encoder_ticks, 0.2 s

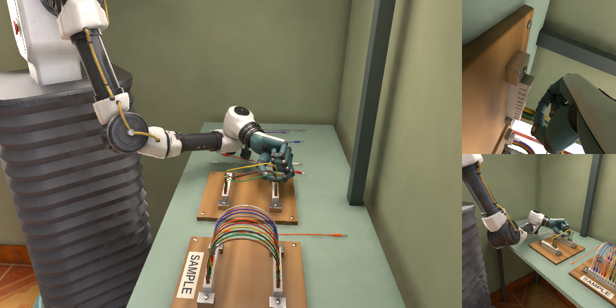R joints 1 22 79 -53 -84 23, 313 -555 51, -60 -72 -36, 77 -64 2, 0, tips 17 41 106, 19 50 107, 6 44 64, -10 40 57, -21 41 52. Torso joints 366. Base. Camera -226 -1154 513, 51 74 -44, 82 -57 -1
2061,2294,2949,1451,1091,2308,0,17,41,106,19,50,107,6,44,64,-10,40,57,-21,41,52,366,0,0,2048

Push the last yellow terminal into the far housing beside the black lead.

2061,2292,2939,1454,1094,2311,0,20,61,91,23,33,92,6,44,64,-10,41,58,-21,41,52,365,0,0,2048
